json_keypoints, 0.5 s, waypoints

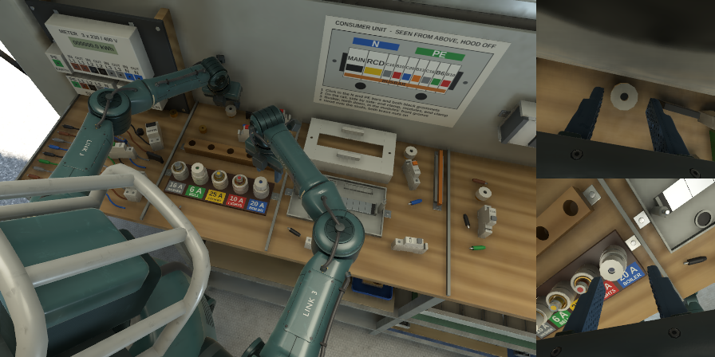R 502 88 135, 1 -1 -100, 1 -100 1, 49. L 670 383 69, 32 13 -94, 38 -92 0, 49. Base. Camera 111 -217 943, 40 31 -86, 61 -79 -1
{"right": {"points": [501.2, 89.0, 255.3, 502.0, 122.8, 135.1, 502.5, 53.7, 135.5]}, "left": {"points": [631.8, 367.2, 181.6, 683.5, 351.0, 69.0, 656.9, 414.9, 68.9]}, "base": [0.0, 0.0, 0.000]}

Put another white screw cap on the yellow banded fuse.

{"right": {"points": [501.1, 88.9, 255.6, 502.0, 122.8, 135.4, 502.5, 53.6, 135.9]}, "left": {"points": [632.2, 367.5, 147.1, 683.6, 351.1, 34.5, 657.1, 415.0, 34.3]}, "base": [0.0, -0.2, 0.000]}
